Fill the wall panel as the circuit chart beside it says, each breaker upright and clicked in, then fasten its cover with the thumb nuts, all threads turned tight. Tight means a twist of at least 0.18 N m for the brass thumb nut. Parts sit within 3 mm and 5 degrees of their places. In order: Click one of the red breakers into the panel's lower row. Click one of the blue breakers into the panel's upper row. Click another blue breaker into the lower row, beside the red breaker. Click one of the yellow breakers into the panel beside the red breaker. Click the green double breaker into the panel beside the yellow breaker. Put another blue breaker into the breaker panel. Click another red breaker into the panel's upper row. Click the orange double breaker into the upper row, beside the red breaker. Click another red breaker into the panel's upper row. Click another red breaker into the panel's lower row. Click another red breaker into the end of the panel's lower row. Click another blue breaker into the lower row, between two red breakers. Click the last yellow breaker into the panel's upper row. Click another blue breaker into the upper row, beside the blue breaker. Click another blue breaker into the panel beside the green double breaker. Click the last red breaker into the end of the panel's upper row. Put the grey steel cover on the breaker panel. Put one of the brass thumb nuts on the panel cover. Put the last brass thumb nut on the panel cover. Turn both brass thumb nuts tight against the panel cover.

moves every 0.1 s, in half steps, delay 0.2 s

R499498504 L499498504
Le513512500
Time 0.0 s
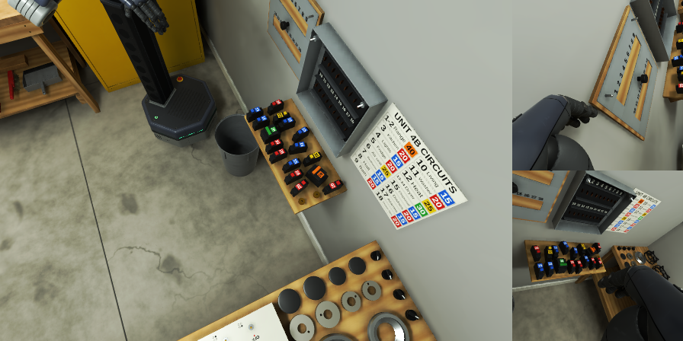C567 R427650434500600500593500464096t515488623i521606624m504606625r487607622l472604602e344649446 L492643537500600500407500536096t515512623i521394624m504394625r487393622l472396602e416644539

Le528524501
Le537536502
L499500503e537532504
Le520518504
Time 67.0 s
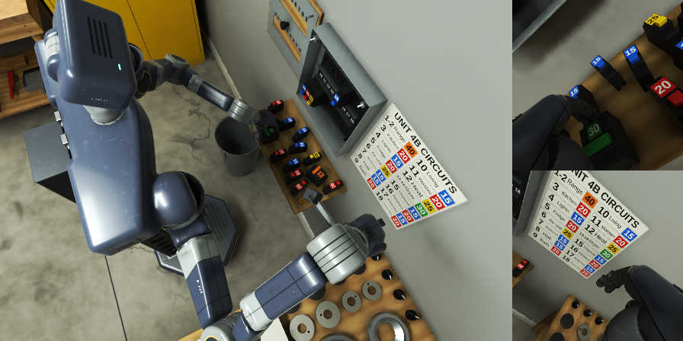C567 R558662282500600500590500544096t515488623i524605624m506606625r490540566l479539560e493662230 L520766410500600500409500459083t515502625i523404626m506404625r490460566l479461560e431713445

L518498509t499517497i501489498m500487500r500500502l500500501
L518500509t499527496i501483498m500481500r500500502l500500502
L509500507t500528496i501483498
L501498504t500511498i500495500m500495500r500500501
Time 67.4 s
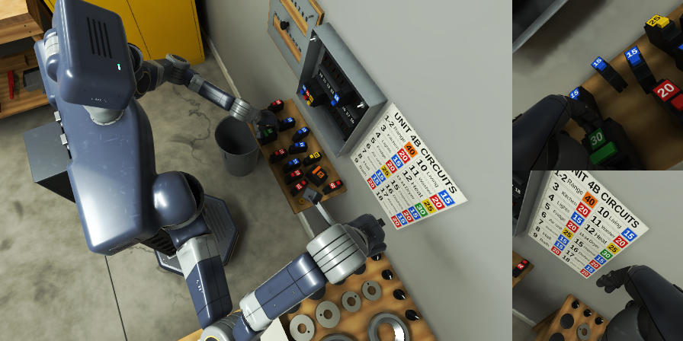C567 R558662282500600500590500544096t515488623i524605624m506606625r490540566l479539560e493662230 L522766410500600500409500459060t515487627i523412626m506412625r490460565l479461558e432713445

Lt501500500i500501500m500502500
Lt500496501
Li500502500
L498502501
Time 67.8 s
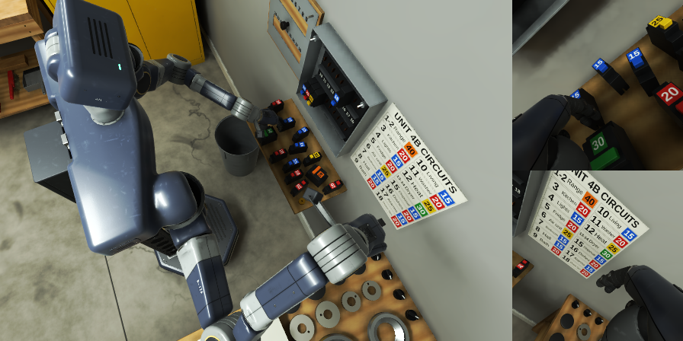C567 R558662282500600500590500544096t515488623i524605624m506606625r490540566l479539560e493662230 L523766411500600500409500459088t515505624i524402625m506402625r490460566l478460559e433713445

L496510499500498500500
L493518498500496500500
L496520499e499504496
L496520501e501502497
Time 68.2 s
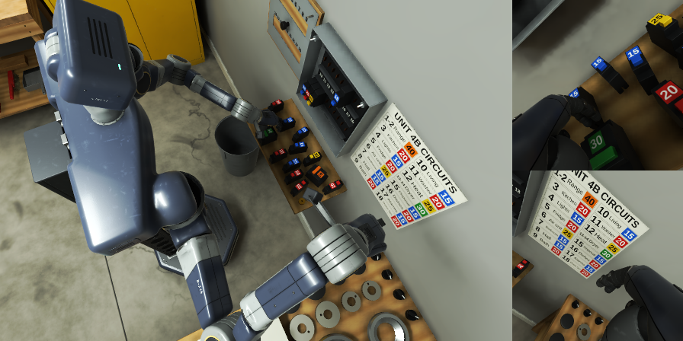C567 R558662282500600500590500544096t515488623i524605624m506606625r490540566l479539560e493662230 L523768411499600500409500458085t515503625i524403625m506403625r490460566l478460559e433714445

L498514501
L498506501
hold
L496500501
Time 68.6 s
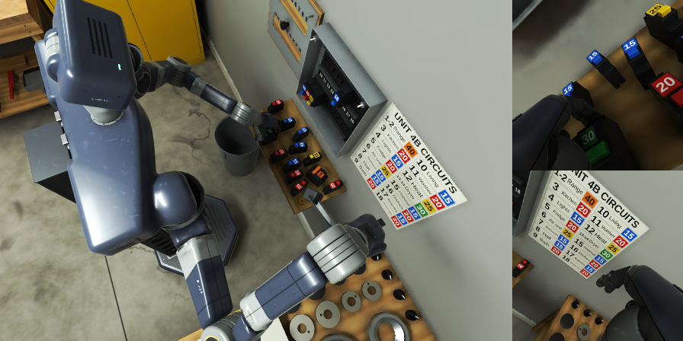C567 R558662282500600500590500544096t515488623i524605624m506606625r490540566l479539560e493662230 L523771411499600500410500457085t515503625i524403625m506403625r490460566l478460559e433715444

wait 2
Lt500496500i500505500m500505500
Lt500489500i500511500m500512500
Lt500484501i500508501m500509500r500500499
Lt500499500i500502500m500502500r500499500
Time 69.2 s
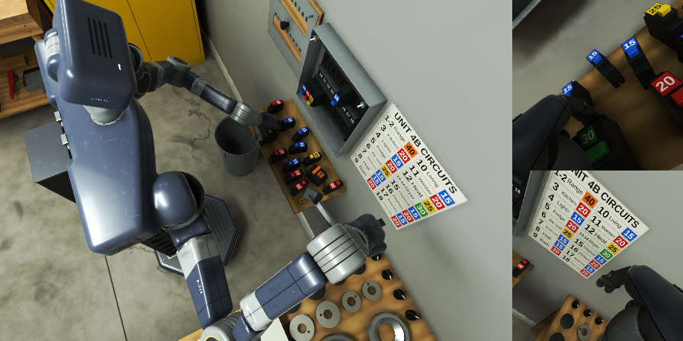C567 R558662282500600500590500544096t515488623i524605624m506606625r490540566l479539560e493662230 L523772411500600500410500457080t515501625i524406625m506405625r490460566l478460559e432715444

Lt501483500i499509501m500508500r500500499
Lt503457492i498523498m499522496r500500497l501500498
Lt506436478i498535495m499533492r500500497
Lt506435476i498536494m499533491r500500497l501500497
Lt506435475i498537493m500534490r500500497
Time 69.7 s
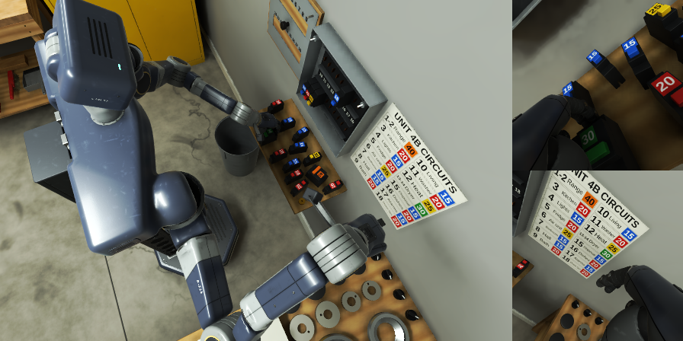C567 R558662282500600500590500544096t515488623i524605624m506606625r490540566l479539560e493662230 L523772411500600500410500457069t515495625i523411626m506411625r490460564l479460558e432715444

Ll500500498
Lt506436475i497536493r500500497l500500498
Lt506439479i497533495m498531492r500500497l500499498
Lt505444482i497530495m498528493l500499498
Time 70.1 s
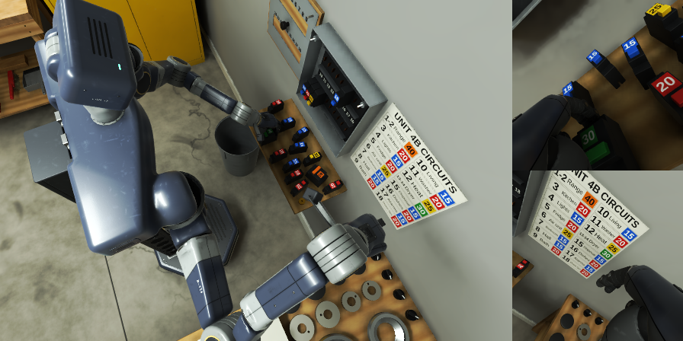C567 R558662282500600500590500544096t515488623i524605624m506606625r490540566l479539560e493662230 L523771411499600500410499457068t515494625i525412626m507411625r490460561l479460555e433715444

L498498501501500497500t505447485i497529496m498527494r500499497l500499498
L497486499504500492500t507438477i497535494m499533491l500499498
L496472499506500487500t507435475i497536493m499534490l500499498
L494454500510500480500r500499499
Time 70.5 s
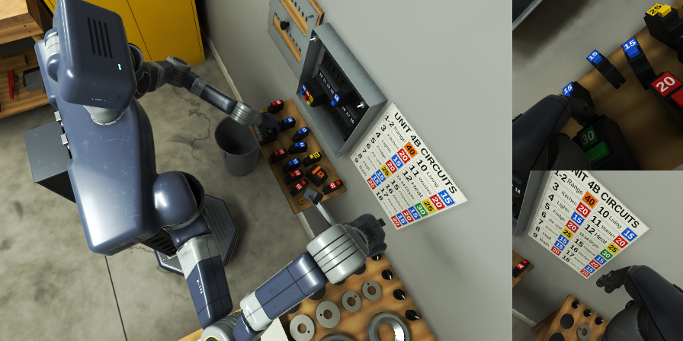C567 R558662282500600500590500544096t515488623i524605624m506606625r490540566l479539560e493662230 L523771411501600501410501457068t515495625i523412626m506411625r490460558l478459553e432715444

L493440498514500472500t507435474e473504503
L492438496514500468500r499498499e472504504
L494440496515500465500e474506498
L502446493515500465500e483508493
